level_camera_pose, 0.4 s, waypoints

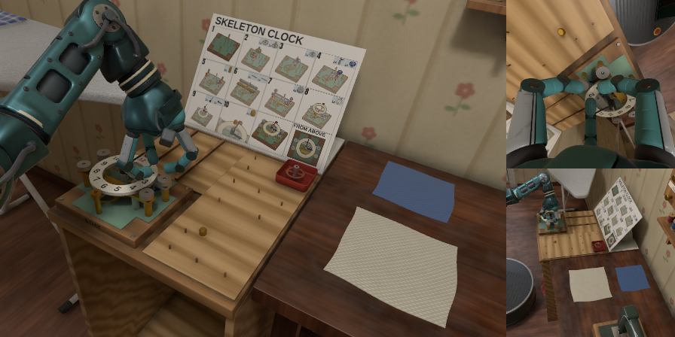R -131 396 525, 0 100 1, -100 0 8, 25, tips 0 -21 137, 17 10 137, -18 10 137. Base. Camera 1263, 5 58 81, 100 -9 0
R467599381500600501400500508025t500500500i500500500m500500500 B500500500

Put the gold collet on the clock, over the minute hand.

R486609372500600501400500499024m500499500
